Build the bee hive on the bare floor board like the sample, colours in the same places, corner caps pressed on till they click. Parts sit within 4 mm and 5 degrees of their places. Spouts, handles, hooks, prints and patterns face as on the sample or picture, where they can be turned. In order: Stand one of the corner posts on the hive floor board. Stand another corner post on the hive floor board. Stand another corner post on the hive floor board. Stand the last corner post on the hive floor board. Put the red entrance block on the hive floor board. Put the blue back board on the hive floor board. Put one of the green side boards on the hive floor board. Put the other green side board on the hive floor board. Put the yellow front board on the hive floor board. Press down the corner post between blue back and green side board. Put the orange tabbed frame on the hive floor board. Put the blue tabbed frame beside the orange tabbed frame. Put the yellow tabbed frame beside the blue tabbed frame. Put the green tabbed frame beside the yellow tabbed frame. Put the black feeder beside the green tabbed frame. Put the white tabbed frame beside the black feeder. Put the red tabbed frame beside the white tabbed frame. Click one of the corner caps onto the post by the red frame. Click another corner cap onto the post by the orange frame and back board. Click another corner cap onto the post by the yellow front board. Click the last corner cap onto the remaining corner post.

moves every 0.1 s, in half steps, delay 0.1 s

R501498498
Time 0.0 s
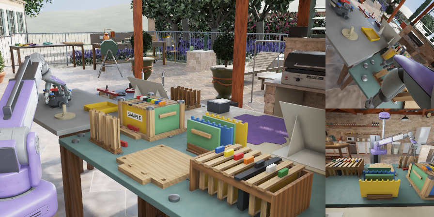C514 R367589647500600500553500585093t515490622i521603619m504605623r487605619l472601598e360546598

E510501
E533502
E559504
E572505
E562505
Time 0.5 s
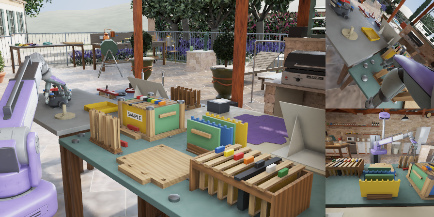C514 R367589647500600500553500585093t515490622i521603619m504605623r487605619l472601598e360546598

hold
hold
hold
hold
hold
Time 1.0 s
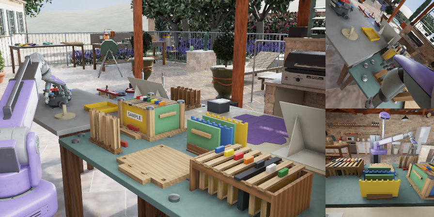C514 R367589647500600500553500585093t515490622i521603619m504605623r487605619l472601598e360546598

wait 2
R501494497
R501484497e497486499
R501470497e500472500
R502456499e498458501
R502446499e499450503
R502442499e498444501
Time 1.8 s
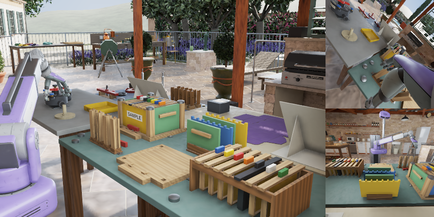C514 R366584647500600500553500585093t515490622i521603619m504605623r487605619l472601598e360541598

R501442497e498446501
R501446497e500448500
R501448497e500450500
R502450499e501452502
R503458498e497458499
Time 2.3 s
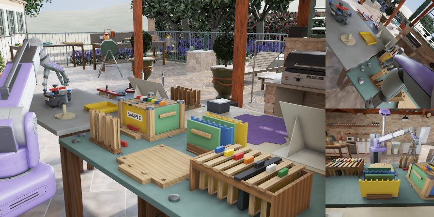C514 R366571647500600500553500585093t515490622i521603619m504605623r487605619l472601598e360528598

R502454496e500456500
R501450497e498452501
R501446497e498448501
R502452499e498452501
R502462499e498462501
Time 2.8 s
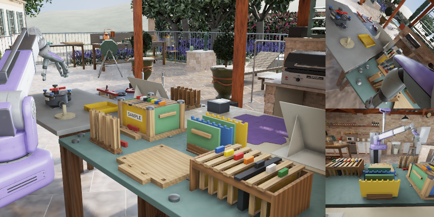C514 R366559647500600500553500585093t515490622i521603619m504605623r487605619l472601598e360516598

R502478499
R501490497
hold
hold
hold
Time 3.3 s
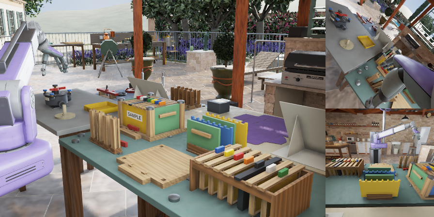C514 R366555647500600500553500585093t515490622i521603619m504605623r487605619l472601598e360511598

R506488499t500501500i500499501m500498500r500498500l500499501
R516482499500502500500t500505500i500496501m500495500r500495500l500497502
R538500504500506500500t500508500i500492502m500492500r500492500l500494503
R559528508500510500500t500511500i500491503m500490500r500490500l500493504
R576556512500512500500t500511500m500489500r500490500l501492504
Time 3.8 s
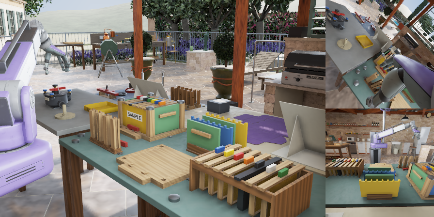C514 R371554648500600500555500583087t515496622i521598621m504599623r488599620l472597601e362510598

R583572512500514500500t500511500i500494502m500489500r500489500l501493503
R585580511502514499500t500511500i500493501m500489500r500489500l501493503
R585584511502516499500t500509500i500491501m500490500r500490500l500492503
R583582512502514499500t500507500m500495500r500496500l500496501
R584582514500514500500i500494500m500497500r500497500l500496501
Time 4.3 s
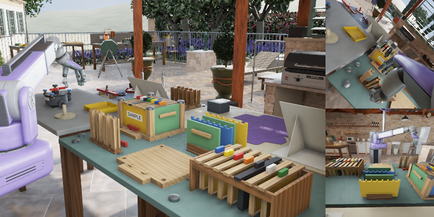C514 R391573651500600500565500576057t515512622i521586623m504582623r488582620l472585606e376525602

R584582514500514500500t500498500i500496500
R585580511500514500500t500499500i500497500
R579576509502514499500i499500500
R572568509502512499500t501510499i500494500m500496500
R557556509502510499500t500501500i500499500m500499500l500502500
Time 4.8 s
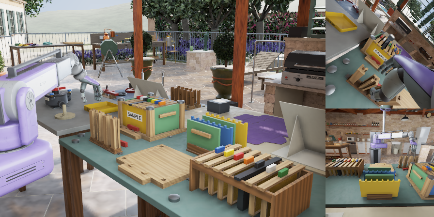C514 R410593654500600500573500568052t515514622i521581623m504581623r488581620l472582606e391542607

R545542505500508500500t500506499i500497500m500498500l500499500
R532530501500506500500t499497500i500502500m500502500l500499500
R523518500
R512508500502502499500l500499500
hold
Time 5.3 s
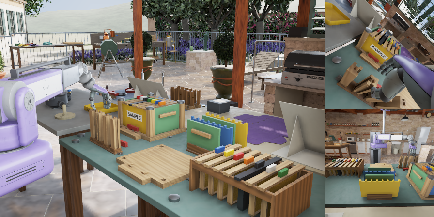C514 R419602656500600500576500565049t515516622i521580623m504580623r488581620l472582606e398551610

Rt500499500l500498501
hold
Rl501500500
Rl500502500
hold
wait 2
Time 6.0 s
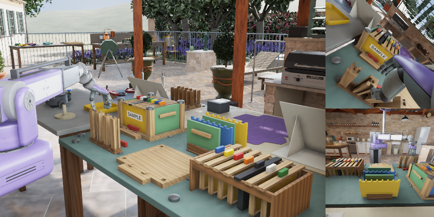C514 R419602656500600500577500564050t515515622i521580623m504580623r488581620l472582606e398551610

hold
R501496494
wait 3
R502506499
R500518500
R500534500498498501500
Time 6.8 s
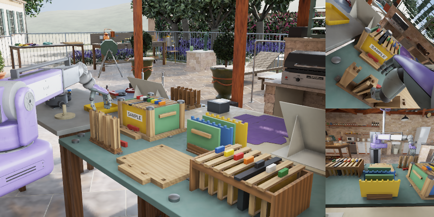C514 R419602656500600500577500564050t515515622i521580623m504580623r488581620l472582606e398551610

R499542498
R501542497
R501534497
R501524497
R501518497
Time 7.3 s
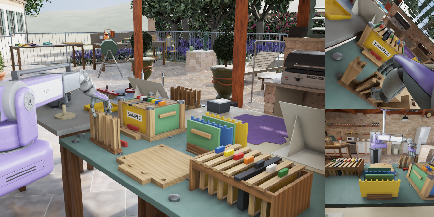C514 R419611656500600500576501565050t515515622i521580623m504580623r488581620l472582606e399559610

R501508497
hold
hold
Rt500507500i500493500m500494500
Rt500522500i501489500m500487501
Rt501528498i501487500m499487501
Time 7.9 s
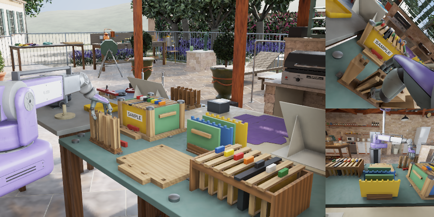C514 R419614656500600500576501565048t515516622i521579623m504579623r488581620l472582606e399561610

Ri501487499m500486500
Rt502523495i500488499m500485498
Rt503531489i500486498m500484497
Rt505541481i499485497m501483496
Rt505544478i499482496m501483495
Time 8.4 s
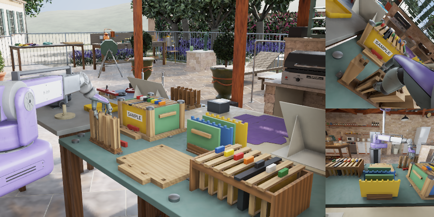C514 R419614656500600500576501565021t515532624i523568624m503568626r488581620l472582606e399561610

Rt505546477
Rt504546476i498481496
hold
hold
R502490499
R503472498
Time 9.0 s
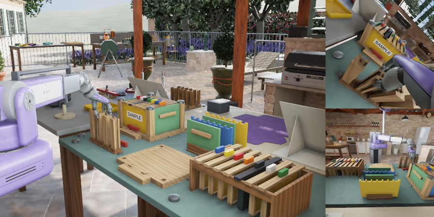C514 R419613656499600499576501565020t515536625i522571624m503570627r488581620l472582606e399561610

R512444500502502499500
R525424499502508499500
R558424499502516499500
R588438497502526499500
R613464493500532500500
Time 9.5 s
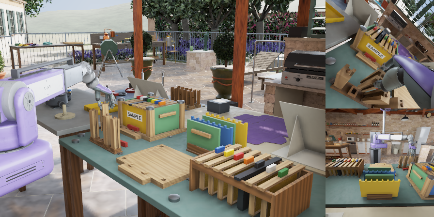C514 R426600656499600500580500559020t515536625i522571624m503571627r488581620l472582606e402551611

R620488484499536498500
R617502465499540498500
R606506443501542497500
R595506422502542499500
R584504408500542500500
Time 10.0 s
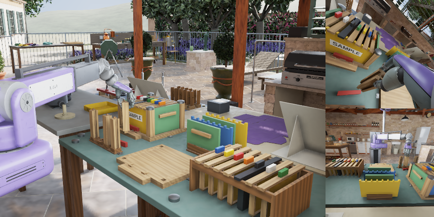C514 R453598649500600500595500531020t515536625i522571624m503571627r488581620l472582606e421548613

R569504395500540500500
R558506388499538498500
R549506382499536498500
R547506379497536499500
R545506380497536499500
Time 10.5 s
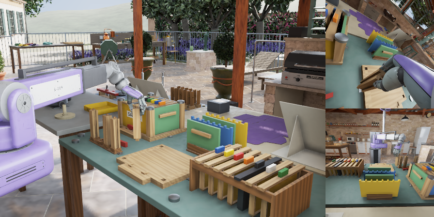C514 R469600624500600501600500499020t515536625i522571624m503571627r488581620l472582606e432549598

R545506380499536498500
R543506381500536500500
R543506381500536500500
R545508380498536501500
R545508380497536499500
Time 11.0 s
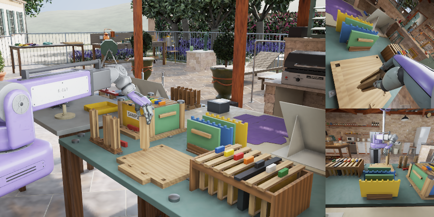C514 R480602595500600501595500469020t515536625i522571624m503571627r488581620l472582606e440551579

R546506381497536499500
R546506381499536498500
R544506383500536500500
R543506384498536501500
R541506389498534501500
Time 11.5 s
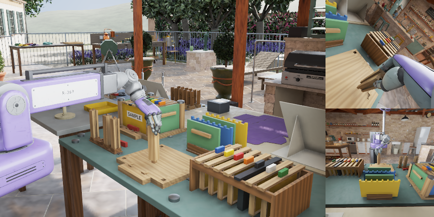C514 R491604567500600501582501442020t515536625i522571624m503571627r488581620l472582606e450553561

R538506398497530499500
R531506414499526498500
R525504430499520498500
R519502451500514500500
R512500466498510501500
